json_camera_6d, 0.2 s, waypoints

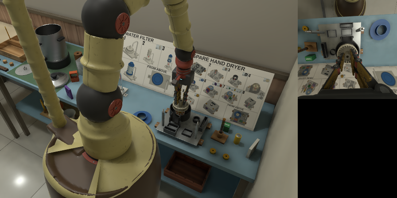R 158 6 1218, 3 74 67, -87 -32 38, 19. Base. Camera 969, -2 -74 -67
{"arm": {"position": [0.158, 0.006, 1.218], "rotation": [-0.495, 0.594, -0.634, -0.868, -0.315, 0.383], "gripper": 0.019}, "base": [0.000, 0.000, 0.000]}

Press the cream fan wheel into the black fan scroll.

{"arm": {"position": [0.159, 0.007, 1.219], "rotation": [-0.495, 0.595, -0.633, -0.868, -0.315, 0.383], "gripper": 0.009}, "base": [0.000, 0.000, 0.000]}
